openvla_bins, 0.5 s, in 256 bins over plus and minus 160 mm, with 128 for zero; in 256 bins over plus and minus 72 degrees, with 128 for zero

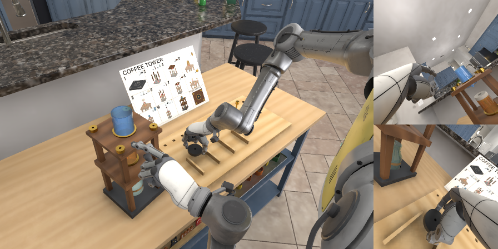R 30 99 1075, -3 76 65, -88 -33 35, 35, tips 12 13 134, 16 83 135, 7 47 72, -11 44 64. L -103 112 645, -76 8 65, 41 83 38, 0, tips 27 -85 102, 31 -118 131, 5 -44 70, -11 -40 63. Base. Camera 836, 2 -76 -65

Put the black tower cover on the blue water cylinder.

130 69 78 128 128 128 51 128 128 127 128 128 128 128 129 126 128 129 126 128 128 128 128 128 128 0 128 128 128 128 128 128 128 128 128 128 128 128 128 128 128
